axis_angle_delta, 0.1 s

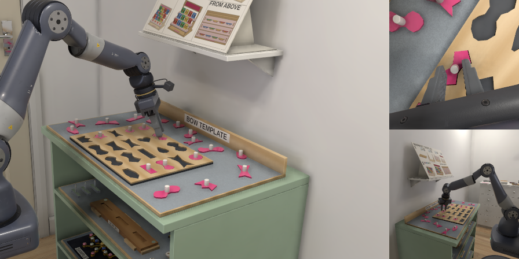R 612 56 41, 26 -22 -94, -64 -77 0, 26. Base. Camera -185 -1150 568, 58 74 -34, 80 -60 5

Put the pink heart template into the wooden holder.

position: 1.0 0.6 1.4; rotation: -0.20 -0.29 0.94 4.8; gripper: 3.0
base: 0.0 0.0 0.0
